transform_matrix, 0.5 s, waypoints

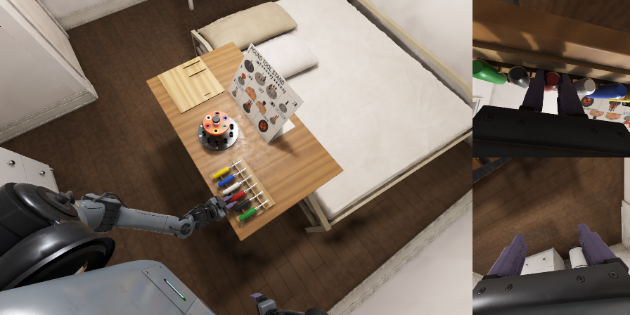R 63 -173 171, -20 15 -97, -60 -80 0, 80. L 316 150 32, 73 -23 -64, 30 95 1, 24. Base. Camera 204 34 1014, 29 22 -93, 61 -79 0
right matrix: 0.778 -0.596 -0.199 0.063 -0.577 -0.803 0.150 -0.173 -0.249 -0.002 -0.968 0.171; gripper: 0.080
left matrix: -0.609 0.301 0.733 0.316 0.196 0.954 -0.228 0.150 -0.768 0.005 -0.640 0.032; gripper: 0.024
base: 0.000 0.000 0.000

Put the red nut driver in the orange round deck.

left matrix: -0.610 0.302 0.732 0.315 0.196 0.953 -0.230 0.150 -0.767 0.004 -0.641 0.045; gripper: 0.000
